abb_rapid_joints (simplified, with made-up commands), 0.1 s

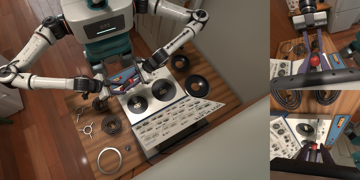R joints 95 49 -99 117 -69 46 -32, 399 -21 981, 0 66 -75, -100 0 0, 45. L joints 89 48 -89 116 109 -50 151, 402 5 1005, 0 -70 -71, -100 0 0, 33. Torso joints 366. Base. Camera 752 -65 1809, -35 12 -93, 36 93 -1
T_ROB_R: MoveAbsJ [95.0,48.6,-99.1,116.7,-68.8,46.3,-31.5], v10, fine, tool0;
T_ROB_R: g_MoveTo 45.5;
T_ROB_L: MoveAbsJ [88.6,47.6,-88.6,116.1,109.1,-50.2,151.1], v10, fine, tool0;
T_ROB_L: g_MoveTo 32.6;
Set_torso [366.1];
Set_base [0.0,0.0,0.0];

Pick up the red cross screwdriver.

T_ROB_R: MoveAbsJ [95.1,49.0,-98.9,116.7,-68.5,46.6,-31.9], v20, fine, tool0;
T_ROB_L: MoveAbsJ [88.6,47.7,-88.5,116.1,109.2,-50.2,151.1], v10, fine, tool0;
T_ROB_L: g_MoveTo 22.6;
Set_base [-0.1,0.0,0.0];
